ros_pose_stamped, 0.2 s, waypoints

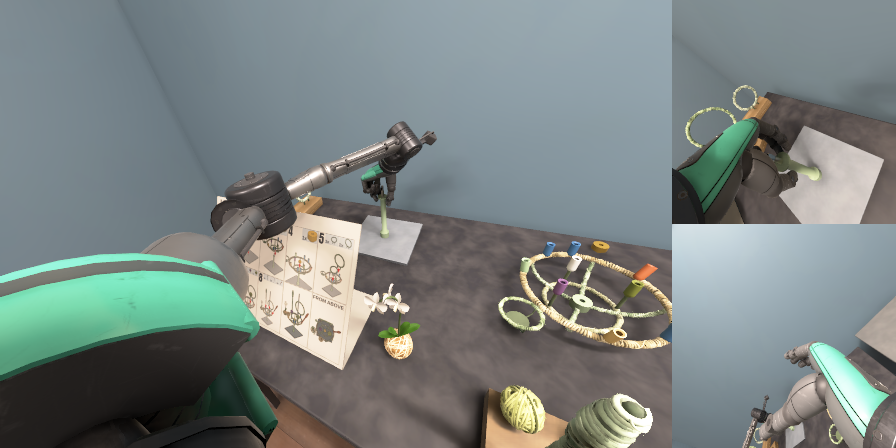R 472 -223 535, 12 99 4, 99 -12 -5, 96, tips 15 -12 123, 21 106 124, 4 106 125, -13 107 122, -28 104 102. L 635 473 152, 1 -1 -100, -19 -98 1, 30, tips 15 -25 124, 24 -69 125, 7 -69 125, -10 -40 64, -22 -40 58. Base. Head 48 28. Camera 152 68 522, 48 66 -57, 73 -67 -15
right_pose: {position: {x: 0.4717, y: -0.2228, z: 0.5349}, orientation: {x: -0.530, y: -0.446, z: -0.528, w: 0.492}}
right_gripper: {position: 0.0960}
right_thumb: {thumb_x: 0.0150, thumb_y: -0.0120, thumb_z: 0.1231}
right_index: {index_x: 0.0211, index_y: 0.1056, index_z: 0.1242}
right_middle: {middle_x: 0.0040, middle_y: 0.1063, middle_z: 0.1253}
right_ring: {ring_x: -0.0125, ring_y: 0.1067, ring_z: 0.1216}
right_little: {little_x: -0.0281, little_y: 0.1044, little_z: 0.1022}
left_pose: {position: {x: 0.6354, y: 0.4731, z: 0.1521}, orientation: {x: 0.995, y: -0.097, z: 0.008, w: 0.004}}
left_gripper: {position: 0.0295}
left_thumb: {thumb_x: 0.0152, thumb_y: -0.0246, thumb_z: 0.1245}
left_index: {index_x: 0.0237, index_y: -0.0694, index_z: 0.1249}
left_middle: {middle_x: 0.0065, middle_y: -0.0689, middle_z: 0.1249}
left_ring: {ring_x: -0.0097, ring_y: -0.0404, ring_z: 0.0645}
left_little: {little_x: -0.0216, little_y: -0.0397, little_z: 0.0584}
base: {forward: 0.0000, left: 0.0000, turn_left: 0.000}
head: {pan: 0.843, tilt: 0.481}

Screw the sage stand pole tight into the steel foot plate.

right_pose: {position: {x: 0.4710, y: -0.2227, z: 0.5350}, orientation: {x: -0.530, y: -0.446, z: -0.528, w: 0.492}}
left_pose: {position: {x: 0.6335, y: 0.4722, z: 0.1521}, orientation: {x: 0.999, y: -0.054, z: 0.002, w: 0.002}}
left_gripper: {position: 0.0293}
left_thumb: {thumb_x: 0.0153, thumb_y: -0.0247, thumb_z: 0.1245}
left_index: {index_x: 0.0237, index_y: -0.0693, index_z: 0.1249}
left_middle: {middle_x: 0.0067, middle_y: -0.0689, middle_z: 0.1249}
left_ring: {ring_x: -0.0097, ring_y: -0.0404, ring_z: 0.0659}
left_little: {little_x: -0.0214, little_y: -0.0398, little_z: 0.0585}
base: {forward: 0.0001, left: 0.0000, turn_left: 0.000}
head: {pan: 0.842, tilt: 0.480}
